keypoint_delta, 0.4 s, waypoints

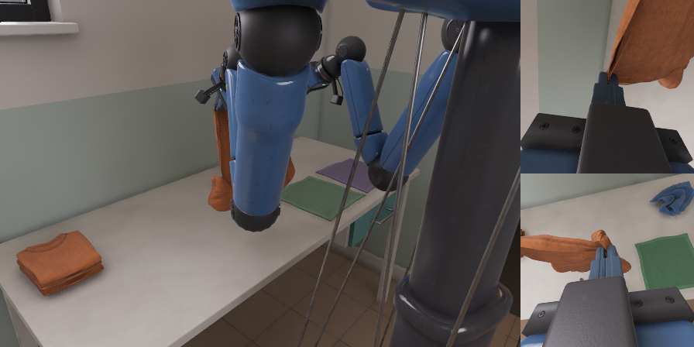R 107 241 1127, -56 64 53, 68 0 73, 3. L -101 242 1013, -28 62 73, 46 76 -46, 3. Base. Camera 1484, 1 40 92, 100 -2 0

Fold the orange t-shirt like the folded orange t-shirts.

R502500501502500503496501497 L502500501497496502501503498 B552549400
